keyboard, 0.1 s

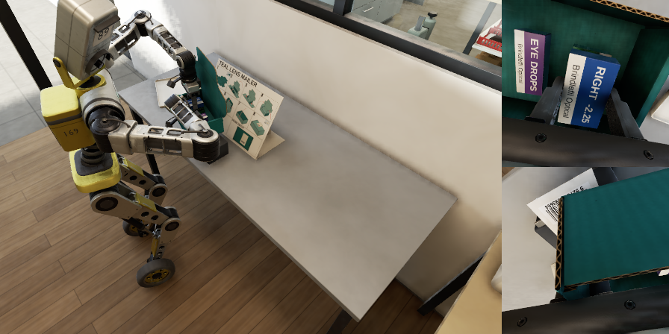R -193 885 984, 41 89 20, -45 0 89, 9. L -256 845 1146, 0 100 0, -46 0 89, 49. Base. Camera 1791, 0 74 67, 100 0 0

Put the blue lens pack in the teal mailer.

R> x9 L> f4 x3
